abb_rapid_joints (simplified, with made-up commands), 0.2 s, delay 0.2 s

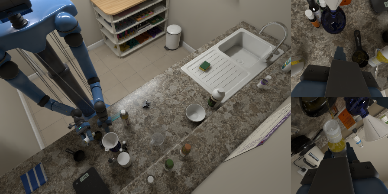R joints -30 -4 103 -64 -41 -85, 585 -77 117, 98 -11 -18, 19 85 50, 41. L joints -15 11 101 5 -78 -10, 594 58 61, 51 -23 -83, -42 -91 -1, 0. Torso joints 761. Base. Camera 1103 79 1215, -43 28 -86, 61 79 -4
T_ROB_R: MoveAbsJ [-29.8,-4.2,102.6,-63.6,-40.8,-85.3], v10, fine, tool0;
T_ROB_R: g_MoveTo 40.7;
T_ROB_L: MoveAbsJ [-14.9,10.9,100.9,5.4,-78.2,-9.6], v10, fine, tool0;
T_ROB_L: g_MoveTo 0.0;
Set_torso [761.0];
Set_base [0.0,0.0,0.0];

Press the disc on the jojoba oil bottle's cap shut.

T_ROB_R: g_MoveTo 35.3;
T_ROB_L: g_MoveTo 0.7;
